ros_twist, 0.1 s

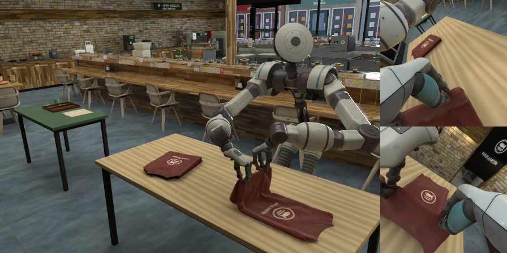R 824 157 160, -1 9 -100, 1 100 9, 1, tips 21 46 153, 28 68 155, 7 67 155. L 646 155 160, -1 8 -100, 1 100 8, 0, tips 22 -42 154, 31 -63 155, 7 -62 155. Base. Camera 2004 1026 909, -66 -69 -30, -72 70 -4

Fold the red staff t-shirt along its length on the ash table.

right_twist: {linear: {x: 0.000, y: 0.000, z: 0.000}, angular: {x: 0.00, y: 0.00, z: 0.00}}
right_gripper: {position: 0.000}
right_thumb: {thumb_x: 0.000, thumb_y: 0.000, thumb_z: 0.000}
right_index: {index_x: 0.000, index_y: 0.000, index_z: 0.000}
right_middle: {middle_x: 0.000, middle_y: 0.000, middle_z: 0.000}
left_twist: {linear: {x: 0.000, y: 0.000, z: 0.000}, angular: {x: 0.00, y: 0.00, z: 0.00}}
left_gripper: {position: 0.000}
left_thumb: {thumb_x: 0.000, thumb_y: 0.000, thumb_z: 0.000}
left_index: {index_x: 0.000, index_y: 0.000, index_z: 0.000}
left_middle: {middle_x: 0.000, middle_y: 0.000, middle_z: 0.000}
cmd_vel: {linear: {x: 0.000, y: 0.000}, angular: {z: 0.00}}
